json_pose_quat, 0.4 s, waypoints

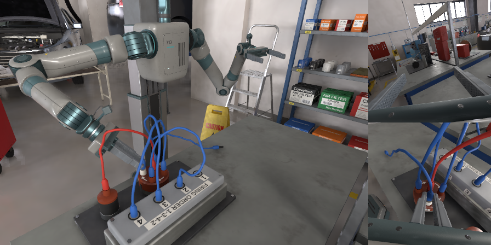R 420 -547 121, 59 45 -67, 60 -80 0, 16. L 551 270 379, 85 -52 -7, -52 -85 -10, 128. Base. Camera 914 -937 573, -55 71 -44, 79 62 1
{"right": {"position": [0.420, -0.547, 0.121], "rotation": [0.129, -0.867, -0.290, -0.384], "gripper": 0.016}, "left": {"position": [0.551, 0.270, 0.379], "rotation": [0.149, 0.694, -0.232, 0.665], "gripper": 0.128}, "base": [0.000, 0.000, 0.000]}

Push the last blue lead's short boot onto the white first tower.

{"right": {"position": [0.419, -0.546, 0.111], "rotation": [0.130, -0.868, -0.290, -0.382], "gripper": 0.000}, "left": {"position": [0.552, 0.270, 0.379]}, "base": [0.000, 0.000, 0.001]}
